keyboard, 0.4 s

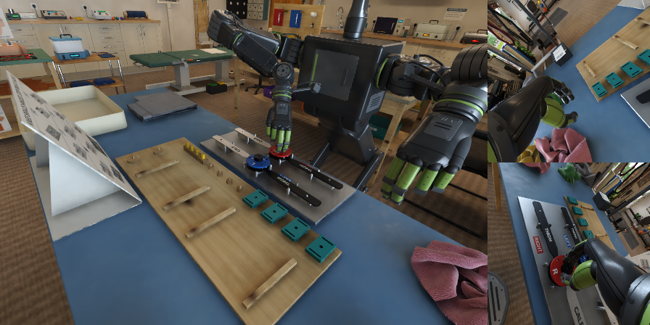R 137 379 688, -1 100 1, -10 0 -100, 19, tips 16 30 124, 23 63 125, 6 64 125, -9 40 63, -21 39 56. L 279 259 327, 1 100 0, 75 0 66, 25, tips 15 -27 124, 24 -67 125, 6 -67 125, -10 -40 66, -21 -39 60. Base. Camera 440, 2 55 84, 100 -4 0

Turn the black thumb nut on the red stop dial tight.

R> w1 e24 x15 thumb -1 -4 1 index 0 1 0 ring 0 0 -3 little -1 0 -2
